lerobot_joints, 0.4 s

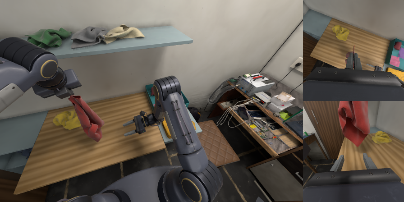R joints -17 63 -25 106 91 77 15, 429 41 928, 0 97 -24, 100 0 0, 60. L joints -72 0 -42 94 -43 74 51, 449 200 1275, 53 18 -83, 31 -95 0, 2. Torso joints 559. Base. Camera 49 -22 1573, 65 -19 -73, -28 -96 0
{"right_j1.pos": -17.0, "right_j2.pos": 62.9, "right_j3.pos": -25.0, "right_j4.pos": 106.3, "right_j5.pos": 91.3, "right_j6.pos": 77.3, "right_j7.pos": 15.5, "right_grip.pos": 55, "left_j1.pos": -72.2, "left_j2.pos": 0.2, "left_j3.pos": -41.8, "left_j4.pos": 94.0, "left_j5.pos": -43.0, "left_j6.pos": 73.8, "left_j7.pos": 50.7, "left_grip.pos": 2, "t1.pos": 559.2, "forward.pos": 0.0, "left.pos": 0.0, "turn_left.pos": 0.0}

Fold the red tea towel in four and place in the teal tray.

{"right_j1.pos": -16.6, "right_j2.pos": 64.7, "right_j3.pos": -23.8, "right_j4.pos": 104.9, "right_j5.pos": 92.6, "right_j6.pos": 78.1, "right_j7.pos": 14.6, "right_grip.pos": 52, "left_j1.pos": -72.0, "left_j2.pos": -4.1, "left_j3.pos": -41.4, "left_j4.pos": 95.1, "left_j5.pos": -40.6, "left_j6.pos": 71.0, "left_j7.pos": 38.4, "left_grip.pos": 0, "t1.pos": 559.8, "forward.pos": 0.0, "left.pos": 0.0, "turn_left.pos": 0.0}
